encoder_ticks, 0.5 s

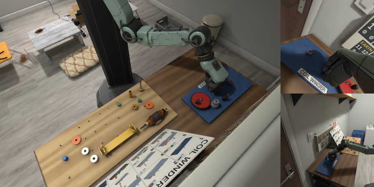R joints -46 22 88 -12 -72 18, 548 451 42, 4 1 -100, 88 47 4, 6, tips 19 41 148, 31 67 149, 8 66 150, -13 52 68. Torso joints 697. Base. Camera 902 35 673, -54 9 -84, 23 97 -5
1523,2296,3045,1907,1225,2253,6,19,41,148,31,67,149,8,66,150,-13,52,68,697,0,0,2048

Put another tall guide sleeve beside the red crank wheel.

1525,2295,3041,1909,1230,2253,0,21,55,144,29,60,147,8,61,148,-13,52,68,697,0,0,2048
